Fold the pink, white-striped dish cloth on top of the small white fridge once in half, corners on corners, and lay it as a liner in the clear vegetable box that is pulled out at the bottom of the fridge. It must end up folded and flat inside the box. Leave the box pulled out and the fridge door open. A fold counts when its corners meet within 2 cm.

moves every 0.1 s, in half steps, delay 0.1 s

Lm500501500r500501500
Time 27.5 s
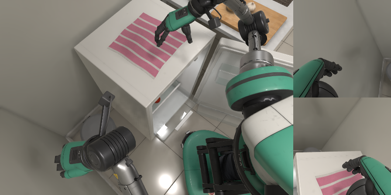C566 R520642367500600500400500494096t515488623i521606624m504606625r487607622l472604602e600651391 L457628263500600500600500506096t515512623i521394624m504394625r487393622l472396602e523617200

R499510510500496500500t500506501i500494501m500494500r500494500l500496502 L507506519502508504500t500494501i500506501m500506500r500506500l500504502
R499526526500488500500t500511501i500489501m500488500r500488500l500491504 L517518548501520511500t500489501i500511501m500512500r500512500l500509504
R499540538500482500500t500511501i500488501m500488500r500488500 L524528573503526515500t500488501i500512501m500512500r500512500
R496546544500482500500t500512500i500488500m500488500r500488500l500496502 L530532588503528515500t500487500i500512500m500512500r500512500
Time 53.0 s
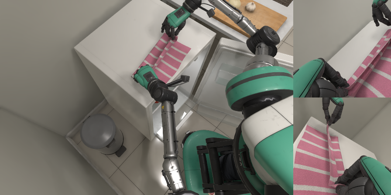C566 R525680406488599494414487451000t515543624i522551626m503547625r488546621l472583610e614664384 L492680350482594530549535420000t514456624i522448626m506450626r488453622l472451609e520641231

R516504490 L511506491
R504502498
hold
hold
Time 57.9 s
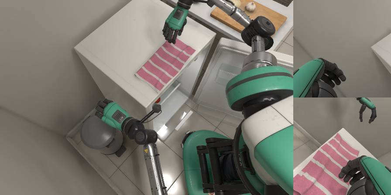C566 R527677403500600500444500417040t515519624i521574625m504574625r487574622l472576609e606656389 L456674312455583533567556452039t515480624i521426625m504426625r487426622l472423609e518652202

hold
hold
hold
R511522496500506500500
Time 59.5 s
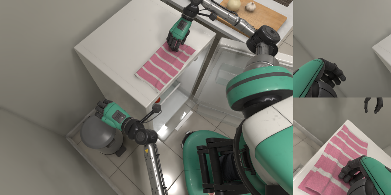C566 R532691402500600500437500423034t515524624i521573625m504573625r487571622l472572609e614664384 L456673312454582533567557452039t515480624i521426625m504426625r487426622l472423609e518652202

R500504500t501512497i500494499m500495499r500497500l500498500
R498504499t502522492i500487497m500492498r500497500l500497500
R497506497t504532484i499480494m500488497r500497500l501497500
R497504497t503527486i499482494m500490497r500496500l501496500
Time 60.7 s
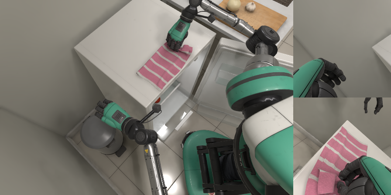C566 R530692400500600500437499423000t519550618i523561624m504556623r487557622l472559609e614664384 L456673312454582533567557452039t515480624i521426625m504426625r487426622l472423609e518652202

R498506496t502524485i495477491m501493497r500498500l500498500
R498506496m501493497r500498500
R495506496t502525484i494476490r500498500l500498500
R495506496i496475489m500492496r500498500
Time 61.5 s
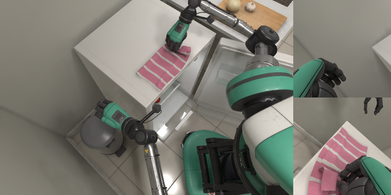C566 R529691398500600500437499423000t517552618i521561625m503553623r487553622l472555609e613664384 L456673311454582533567557452039t515480624i521426625m504426625r487426622l472423609e518652202

R498484499m502492496r500499500
R497464497t502526483i496473488
R495446493t502526483m501491496r500499500l500499500
R490434487i496473488
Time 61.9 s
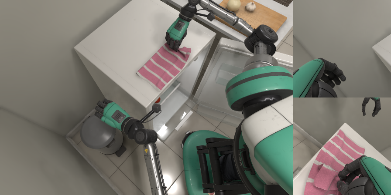C566 R528686398500600500437500423000t518552619i522561626m505553623r487552622l472554609e612664385 L456673312454582533567557452039t515480624i521426625m504426625r487426622l472423609e518652202

R486436485r500499500e480480514
R492460491i498472487
Rt503526482
R500498500
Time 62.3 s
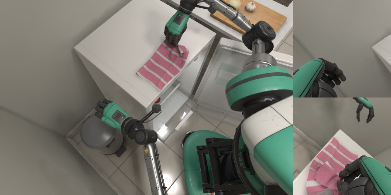C566 R526676395500600500437500423000t519552619i522562626m504553624r487551622l472553609e609661387 L456673312454582533567557452039t515480624i521426625m504426625r487426622l472423609e518652202

Rm500490495
hold
Ri497471487l501499500
Rr500499500
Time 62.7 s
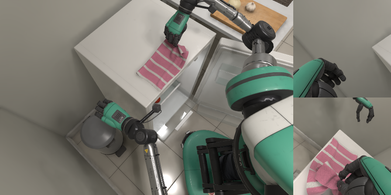C566 R526676395500600500437500423000t519552619i523562626m503550623r487551622l472553609e609661387 L456673312454582533567557452039t515480624i521426625m504426625r487426622l472423609e518652202

Rt503527482
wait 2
Ri498470487
R497488495
R488462487500500503500
R477438478
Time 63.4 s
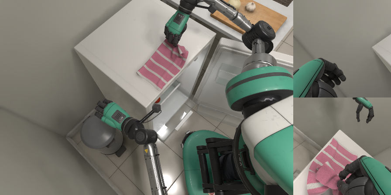C566 R526675395500600500437500423000t518553619i522562627m503549623r487550622l473552609e608661387 L456673312454582533567557452039t515480624i521426625m504426625r487426622l472423609e518652202

R472422474499500502500l500499500
R469414471497500503500
R469412468497500503500e457468516
R469414466497500503500e456464515
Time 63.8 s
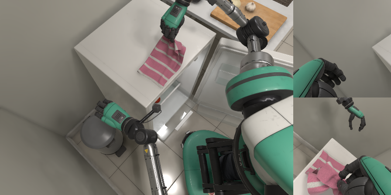C566 R521659390498600499437498423000t519553619i523562627m503549622r487550622l473552609e600657391 L456673312454582533567557452039t515480624i521426625m504426625r487426622l472423609e518652202

R471420460497500503500e456466512
R472428455497500503500e458472509
R475436449496502505500e464474506
R477448441493502505500e475480505
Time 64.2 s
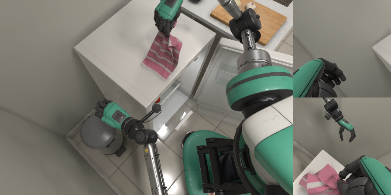C566 R514642381496600498437496423000t519553619i523562627m503549622r487550622l473551609e591649393 L456673312454582533567557452039t515480624i521426625m504426625r487426622l472423609e518652202

R478456434492504506500
R479464429490504505500
R483470425490504505500
R491478421492504503500
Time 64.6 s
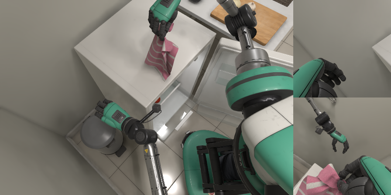C566 R509632367492599493435489425000t519553619i523562627m503548622r487550622l473551609e585645394 L456673312454582533567557452039t515480624i521426625m504426625r487426622l472423609e518652202

R505484423493502502500
R521492423498498499500
R539502423505492491500
R554512422510488485500
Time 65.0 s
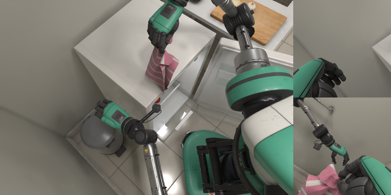C566 R510629350491599489434486426000t519553619i523562627m503548622r487550622l473551609e583644394 L456673312454582533567557452039t515480624i521426625m504426625r487426622l472423609e518652202

R564518423516486482500
R567520428518486482500
R562520437517486483500
R547516451515488486500
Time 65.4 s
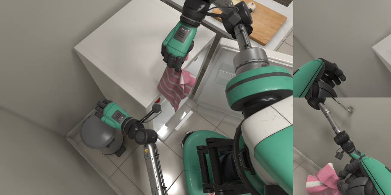C566 R523633334504600501441503419000t519553619i523562627m503548622r487550622l473551609e580641394 L456673312454582533567557452039t515480624i521426625m504426625r487426622l472423609e518652202

R524508475
Rm501495498
R502500501498500499500
hold
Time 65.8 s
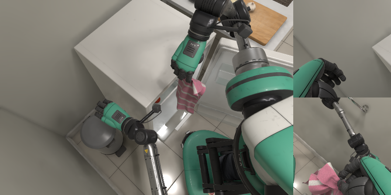C566 R530635328509599508446512417000t518554619i523563627m504547621r487550622l473551609e578639393 L456673312454582533567557452039t515480624i521426625m504426625r487426622l472423609e518652202

R500498500i496469486r500499500
hold
hold
hold
